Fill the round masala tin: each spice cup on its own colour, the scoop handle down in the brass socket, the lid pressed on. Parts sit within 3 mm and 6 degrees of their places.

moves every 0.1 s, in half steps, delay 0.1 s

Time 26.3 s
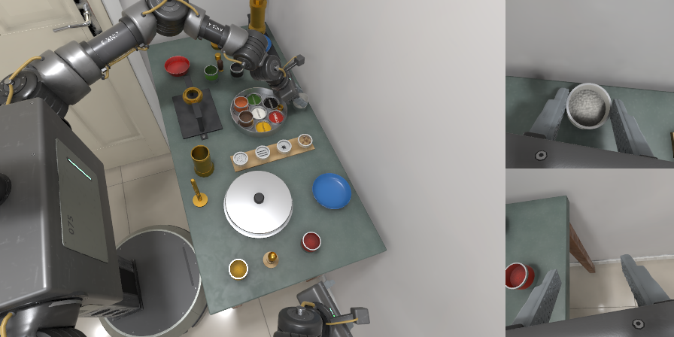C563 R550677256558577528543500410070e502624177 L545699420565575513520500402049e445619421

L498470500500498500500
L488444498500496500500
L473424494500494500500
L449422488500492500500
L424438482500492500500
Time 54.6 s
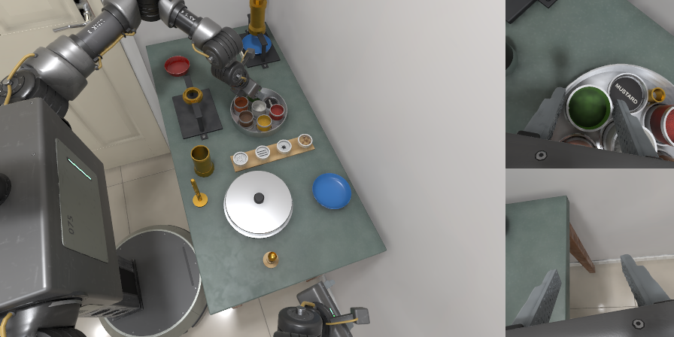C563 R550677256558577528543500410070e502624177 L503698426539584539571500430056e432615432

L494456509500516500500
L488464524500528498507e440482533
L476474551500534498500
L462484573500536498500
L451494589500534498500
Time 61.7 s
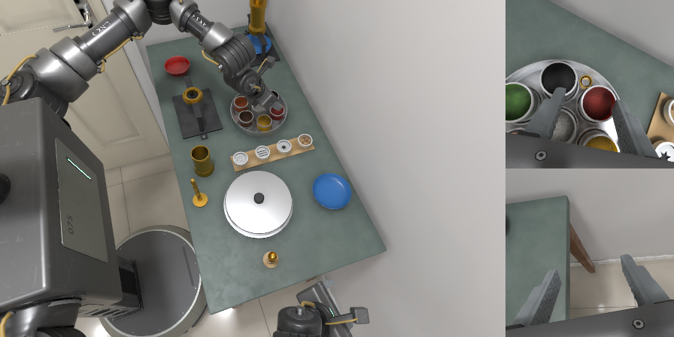C563 R550677256558577528543500410070e502624177 L518690409548581532557499418055e443610422

L497498368498538498500
L497498370499538496500
L497498370501538496500
L497498370500538498500
L497498368500538498500
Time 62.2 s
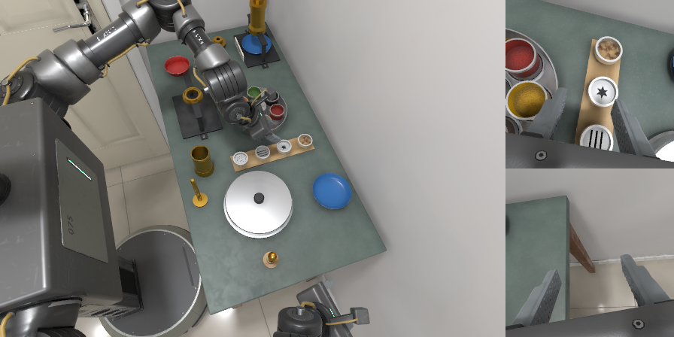C563 R550677256558577528543500410070e502624177 L518689374559580515526498404052e451609413

L495498368498538498497e537500447
L495498368499538496500e535498445
L495496366499540496500
L495498368501540496500
L495498369500538498500
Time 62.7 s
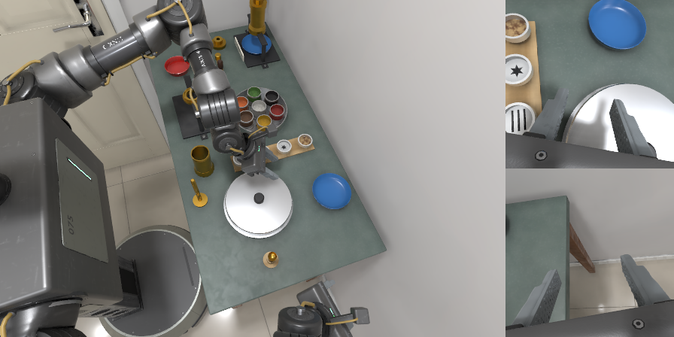C563 R550677256558577528543500410070e502624177 L517688342562578495495498400049e460609400

L493498369500538498500
L493498369498538498500
L493498367499536496500e527512431
L493498369499534496497e527508423
L491500369501532496500
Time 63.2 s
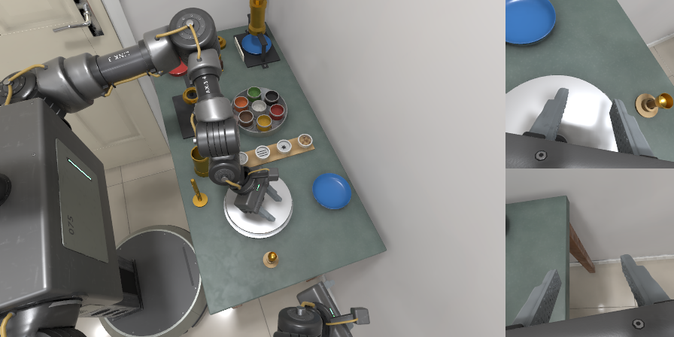C563 R550677256558577528543500410070e502624177 L516688310559577476464499407049e468612384

L492504375500532498500
L494512402498530498500
L494514434498528498500
L497512469498518498500
hold
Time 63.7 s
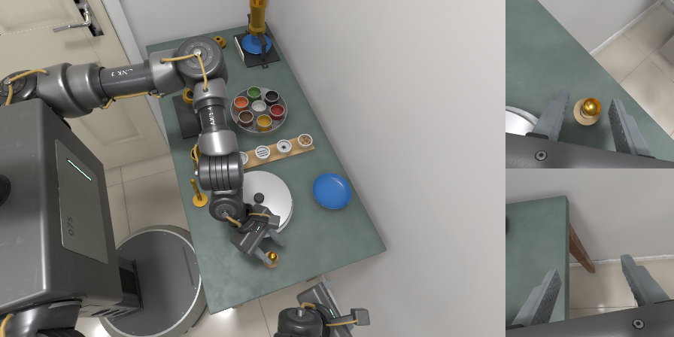C563 R550677256558577528543500410070e502624177 L515690284553576462441500419046e472616369

L500500500
hold
hold
L500508502500500500497
L500518502
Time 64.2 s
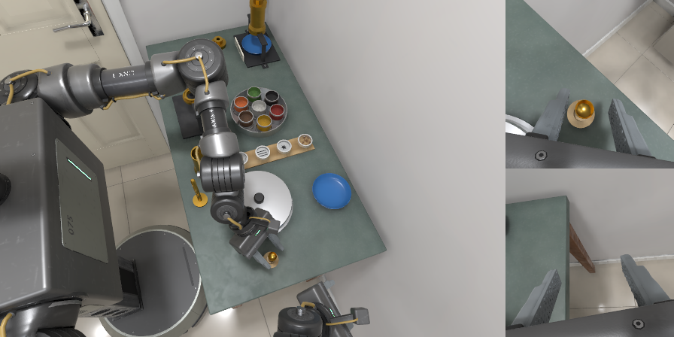C563 R550677256558577528543500410070e502624177 L515691282552575460439500421046e473617369

L502524502
L502522502
hold
L500506500
L500500500
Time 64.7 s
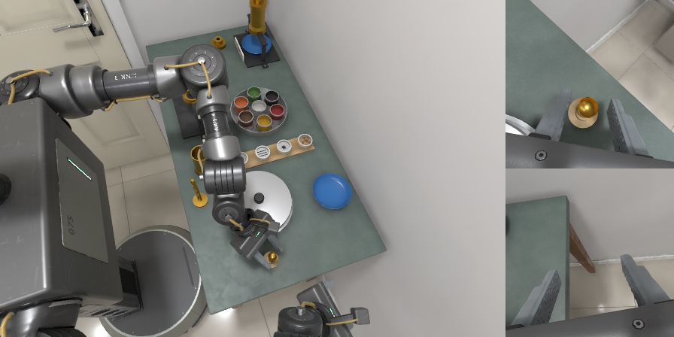C563 R550677256558577528543500410070e502624177 L515695283552575460439500421043e473621369

hold
hold
hold
hold
L500500500500500500475
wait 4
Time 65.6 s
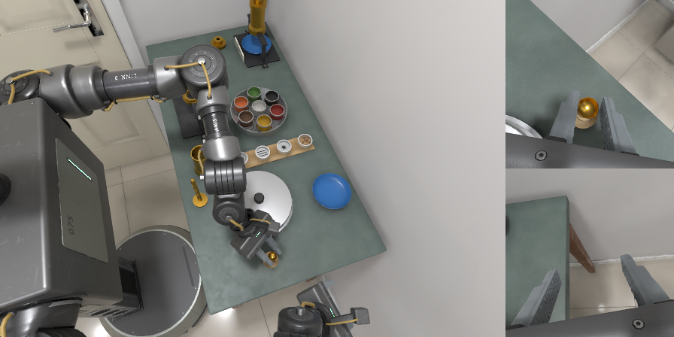C563 R550677256558577528543500410070e502624177 L515695282552575460439500421023e473621369

hold
L498490502
L500472502500498500500
L502446512500490500500
L505424531500480500500
L507424560500472500500e484426522
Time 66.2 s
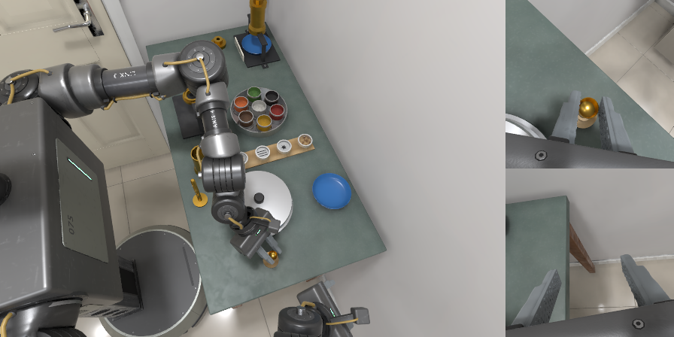C563 R550677256558577528543500410070e502624177 L515690283553575461440500420022e473617369

L511442593500470500500
L513466618500470500500
L514486628500472500500
L513498630502472500500
L513502630502472500500
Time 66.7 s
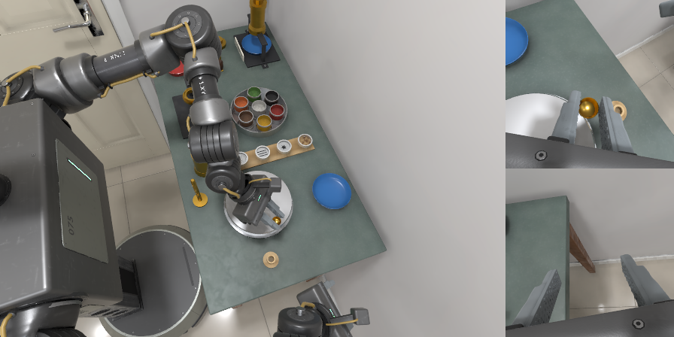C563 R550677256558577528543500410070e502624177 L517678302560575472458500409022e468606381

L514500628502474500500
L514500628500474500500e463496577
L513500632500472500500e460494575
L512500629500472500500e458496570
L512500628500474500500e457504568
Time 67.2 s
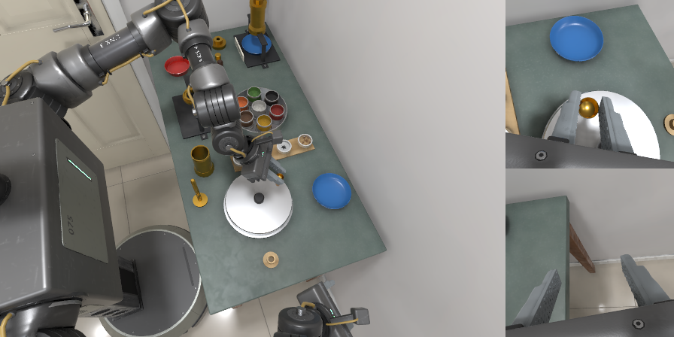C563 R550677256558577528544500410070e502623177 L521678336565575488482500402022e459605400

L511500629500474500500e455504564
L512500628500474500500
L511500629500472500500
L512500629502472500500
L511500631502472500500
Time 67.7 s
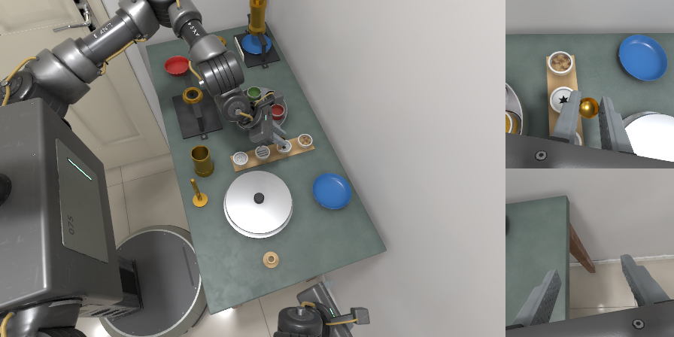C563 R550677256558577528543500410070e502624177 L523678367566575502504500400022e448606415

L512498629500474500500
L512500628500476500500e457504540
L510502625500478500500
L510504625500478498500
L509512609500478500500
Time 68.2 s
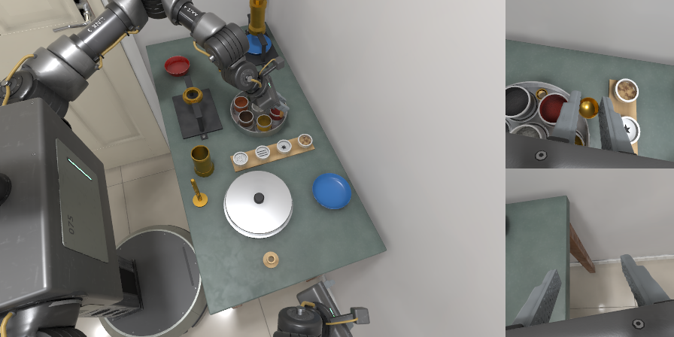C563 R550677256558577528543500410070e502624177 L526678398563576516525500403022e438608426

L505518580500480500500
L503516547502484500500
L501508518
L501502504
hold
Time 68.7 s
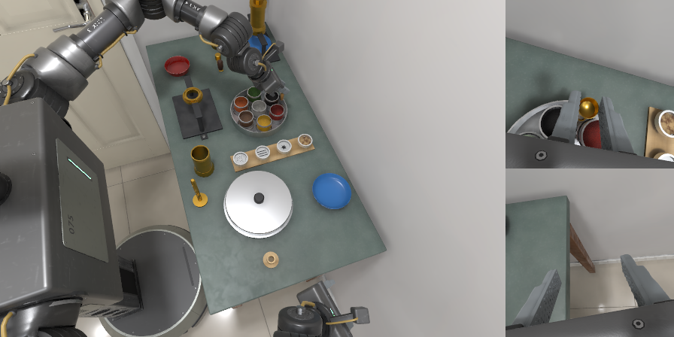C563 R550677256558577528543500410070e502624177 L527682416560576526539500408022e435611429

hold
L498520500
L500540498
L500554500
L500552500
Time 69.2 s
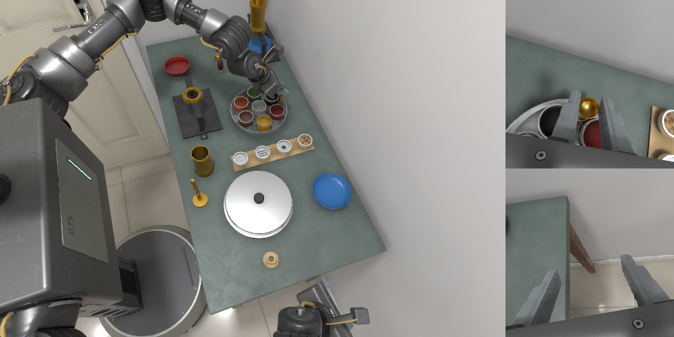C563 R550677256558577528543500410070e502624177 L527685415560576526539500408022e435614429

L498546502
L498534500
L500518500
hold
hold
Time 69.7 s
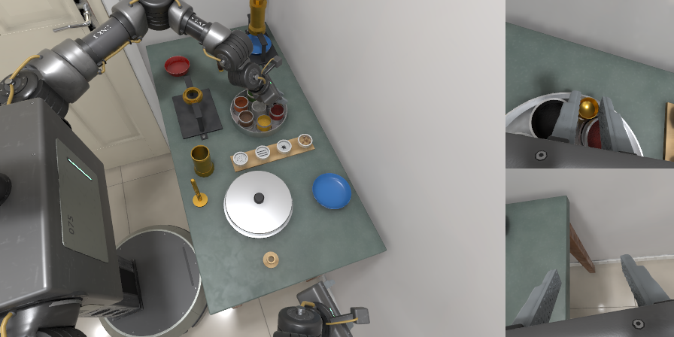C563 R550677256558577528543500410070e502624177 L527695415560576526539500408022e436620429

hold
L500498500500500500510
L500498500500500500509
hold
L500500500
hold
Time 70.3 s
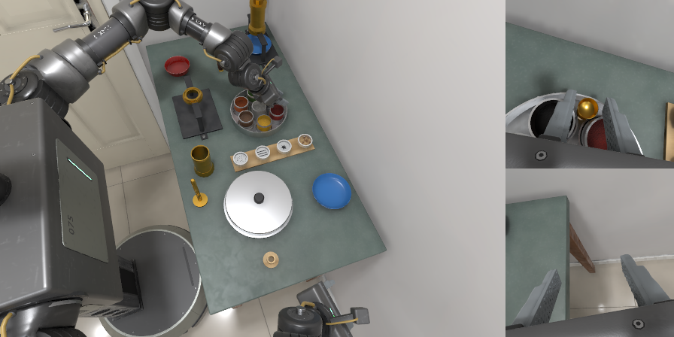C563 R550677256558577528543500410070e502624177 L527695415560576526539500408032e436620429

hold
hold
hold
L498484498500504500500e496482501
L497472491500508500503
